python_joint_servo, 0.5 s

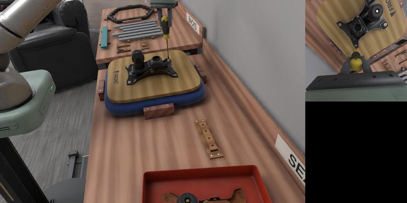R joints -21 54 13 52 -11 75 -27, 651 311 263, 0 0 -100, -85 52 0, 31. Torso joints 558. Base. Camera 492 -770 624, 4 81 -58, 99 -13 -11
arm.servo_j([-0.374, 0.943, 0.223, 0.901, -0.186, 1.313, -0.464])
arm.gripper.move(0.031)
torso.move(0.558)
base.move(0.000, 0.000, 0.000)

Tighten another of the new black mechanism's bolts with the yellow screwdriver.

arm.servo_j([-0.284, 0.959, 0.438, 0.917, -0.368, 1.329, -1.569])
arm.gripper.move(0.021)
